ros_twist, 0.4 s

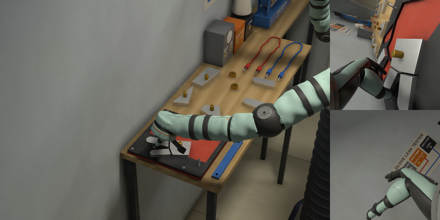R 480 -72 482, 59 79 17, 81 -59 -5, 81, tips 13 -10 103, 18 89 104, 3 89 105. L 599 398 29, 46 3 -89, -15 99 -5, 29, tips 12 -11 105, 13 -68 105, 5 -36 62. Base. Camera -44 1471 1096, 40 -69 -60, -87 -49 -2

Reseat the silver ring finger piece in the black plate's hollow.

right_twist: {linear: {x: 0.000, y: 0.000, z: 0.000}, angular: {x: 0.00, y: 0.00, z: 0.00}}
right_gripper: {position: 0.081}
right_thumb: {thumb_x: 0.000, thumb_y: 0.000, thumb_z: 0.000}
right_index: {index_x: 0.000, index_y: 0.000, index_z: 0.000}
right_middle: {middle_x: 0.000, middle_y: 0.000, middle_z: 0.000}
left_twist: {linear: {x: 0.000, y: -0.001, z: -0.001}, angular: {x: 0.00, y: 0.00, z: 0.00}}
left_gripper: {position: 0.020}
left_thumb: {thumb_x: 0.000, thumb_y: -0.016, thumb_z: 0.000}
left_index: {index_x: 0.000, index_y: 0.018, index_z: 0.000}
left_middle: {middle_x: 0.000, middle_y: 0.000, middle_z: 0.000}
cmd_vel: {linear: {x: 0.000, y: 0.000}, angular: {z: 0.000}}
